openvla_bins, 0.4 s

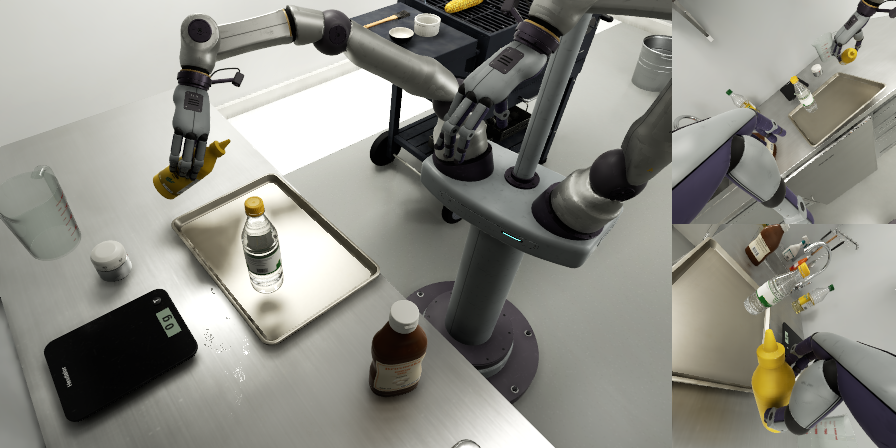R -301 -125 1016, -35 75 57, 20 65 -73, 51, tips 17 16 137, 26 85 138, 6 81 138, -14 77 134. L 227 -149 809, 1 69 72, 84 -39 37, 106, tips 17 12 136, 28 -115 137, 5 -116 138, -18 -116 134. Camera 768, -1 -70 -72

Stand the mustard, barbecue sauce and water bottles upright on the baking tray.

153 122 125 119 185 115 88 128 128 128 128 128 128 128 128 128 128 128 128 128 128 128 128 128 128 255 128 128 128 128 128 128 128 128 128 128 128 128
